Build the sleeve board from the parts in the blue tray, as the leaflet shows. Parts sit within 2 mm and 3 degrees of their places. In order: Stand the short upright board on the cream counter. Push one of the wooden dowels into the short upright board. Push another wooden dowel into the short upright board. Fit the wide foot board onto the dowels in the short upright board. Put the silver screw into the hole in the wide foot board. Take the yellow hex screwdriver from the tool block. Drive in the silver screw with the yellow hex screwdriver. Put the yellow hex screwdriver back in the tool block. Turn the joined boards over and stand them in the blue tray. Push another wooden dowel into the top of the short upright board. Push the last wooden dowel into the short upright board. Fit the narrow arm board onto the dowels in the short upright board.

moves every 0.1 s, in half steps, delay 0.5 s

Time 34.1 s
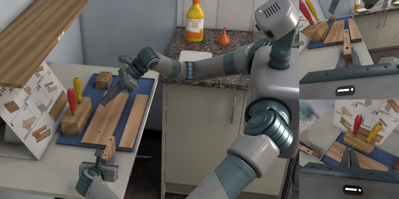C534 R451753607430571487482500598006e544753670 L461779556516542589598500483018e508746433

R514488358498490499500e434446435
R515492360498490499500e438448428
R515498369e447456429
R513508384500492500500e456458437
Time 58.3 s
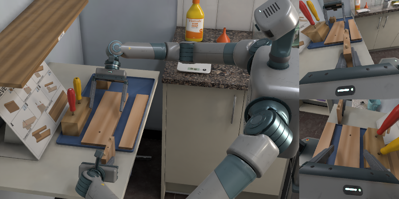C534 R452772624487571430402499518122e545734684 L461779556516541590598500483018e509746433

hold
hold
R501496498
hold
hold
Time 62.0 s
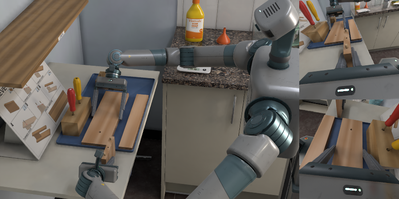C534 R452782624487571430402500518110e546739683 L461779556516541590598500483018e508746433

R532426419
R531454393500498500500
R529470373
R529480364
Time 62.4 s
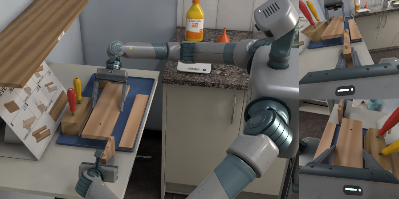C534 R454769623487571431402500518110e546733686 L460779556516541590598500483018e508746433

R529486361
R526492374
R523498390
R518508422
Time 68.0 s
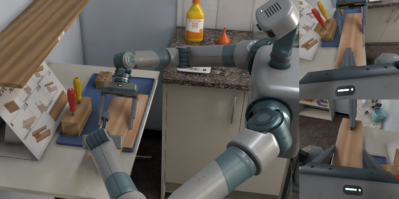C534 R465761580486571431402499518110e538736677 L460756553499564577600502500000e502724428

L490452427503504499509
L488460407512508500511
L489494405522512499500
L491524418529516498517
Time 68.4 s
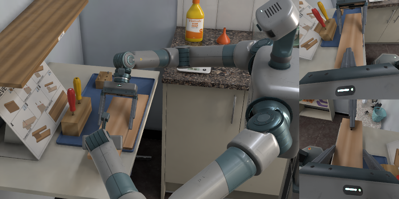C534 R465761580487571430402499518110e538736677 L460756553499564577600501500000e502724428

L493558445532518498500
L496580475532520498506
L503590506527516497500
L510588534522512499500e497572540
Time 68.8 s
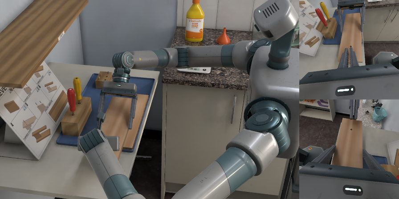C534 R465761580487571430402500517110e538736677 L458751543501564577600500498017e505720422

L515574558
L519560574507504500500
L520548584
L519542586500500500500
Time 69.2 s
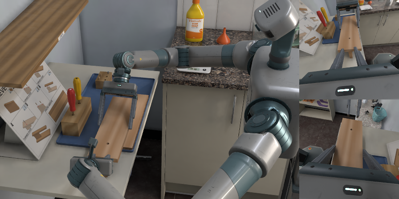C534 R465760580487571431402500518110e538736677 L456758532510551586599499489040e513729417

L516536579
L514528566
L510518543
hold
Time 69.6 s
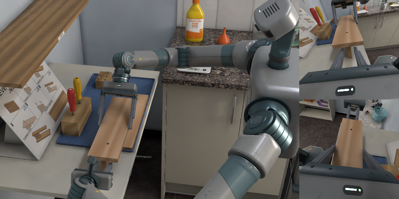C534 R465760580487571431402500517110e538736677 L458771539516542589599500483040e512739424

L505502508
L503498502500500500460
hold
hold
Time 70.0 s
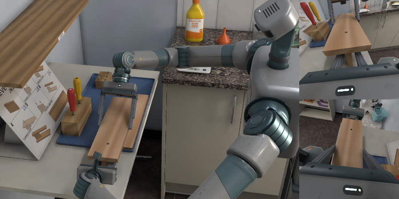C534 R465761580487571430402500517110e538736677 L460778552516542590598500483040e509744431

hold
hold
hold
hold
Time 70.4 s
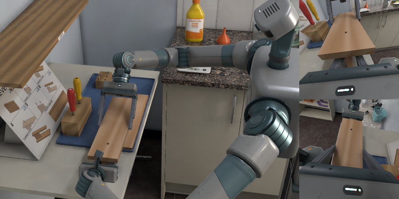C534 R465761580487571430402500517110e538736677 L461779555516542590599500483028e509745433

hold
L503498502
hold
hold
R502500501500500500516 L503500502
hold
L503502502
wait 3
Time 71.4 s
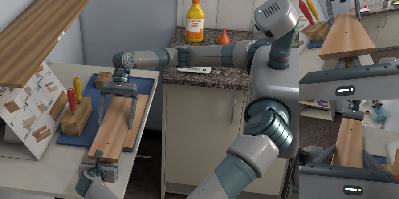C534 R465761580488571430402500517111e538736677 L461779555516542590599500483018e508745433

hold
hold
hold
R503498502
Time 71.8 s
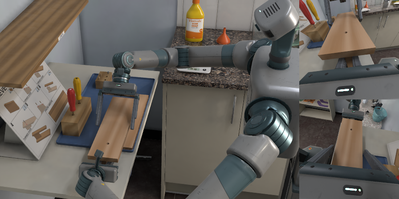C534 R465761580488571430402500517126e538736677 L461779555516542589599500483018e508745433

hold
hold
hold
R502496501
R501482505
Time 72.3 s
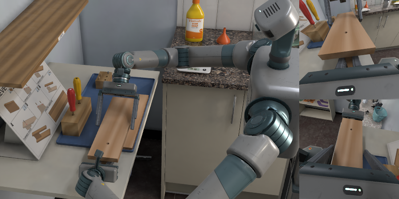C534 R465761580488571430402500517126e538736677 L461779555516542590599500483018e508746433

R502464513500504500500
R498454536500512500500
R493454563500520500500
R487464597500532500500
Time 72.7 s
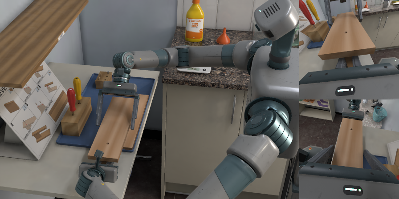C534 R465761580488571430402500517126e538736677 L460779555516542589599500483018e508745433

R482474622500540500477
R480484632500544500500
R479490634500544500460
R481494630500542500467
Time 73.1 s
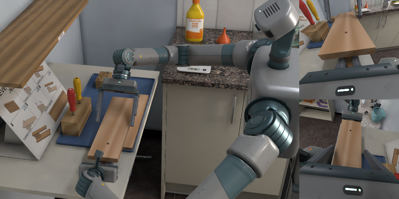C534 R465757582486571431402500520126e539734679 L460779555516542589599500483018e508745433

R481496626500540500461
R482498624500540500500
R481498626501542503485
R483498631502542501500
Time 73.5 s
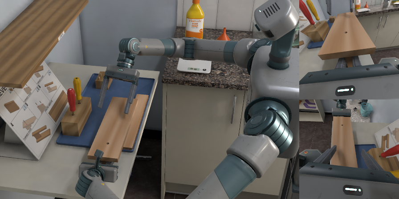C534 R462752597475571434407500536104e548730688 L460779555516542589599500483018e508746433

R482498636502544501500
R482498640500546500500
R482498645500548500500
R482500648500548500500
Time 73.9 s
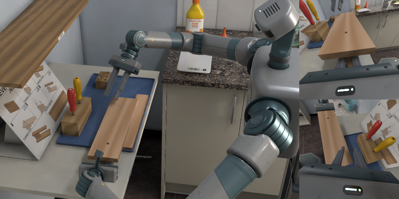C534 R458751620458571443419500559038e558728696 L460779555515542590599500483018e508746433

R482504648502548501500
R482512648502548501500
R482520648502548501500
R484526649500548500500
